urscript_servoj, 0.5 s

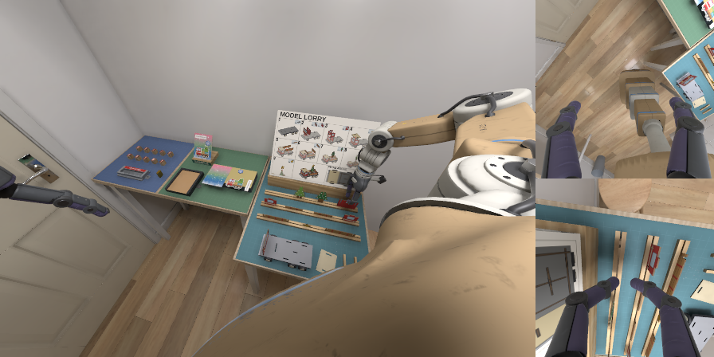R joints 80 83 -120 87 -49 2 -40, 235 -584 954, 1 2 -100, -70 71 1, 15, tips 0 -16 146, 0 16 146. L joints 131 16 -106 94 -84 39 -106, 376 161 1306, 0 0 -100, 0 -100 0, 126, tips 0 75 146, 0 -74 147. Torso joints 699. Base. Head -36 48. Camera 78 -49 1567, 54 -39 -75, -59 -81 0
servoj([1.3953, 1.4540, -2.0929, 1.5205, -0.8599, 0.0276, -0.7052]) # right
rq_move(224) # right
set_thumb([0.000, -0.016, 0.146]) # right
set_index([0.000, 0.016, 0.146]) # right
servoj([2.2903, 0.2715, -1.8583, 1.6338, -1.4604, 0.6812, -1.8425]) # left
rq_move(0) # left
set_thumb([0.000, 0.075, 0.146]) # left
set_index([0.000, -0.074, 0.147]) # left
set_torso([0.699])
set_base([0.000, 0.000, 0.0000])
set_head([-0.6270, 0.8378])

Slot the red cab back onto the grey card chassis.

servoj([1.3097, 1.3943, -2.1124, 1.3866, -0.7732, 0.0875, -0.6534]) # right
servoj([2.2908, 0.2726, -1.8577, 1.6358, -1.4607, 0.6810, -1.8417]) # left
set_base([0.000, 0.000, -0.0002])
set_head([-0.6259, 0.8378])
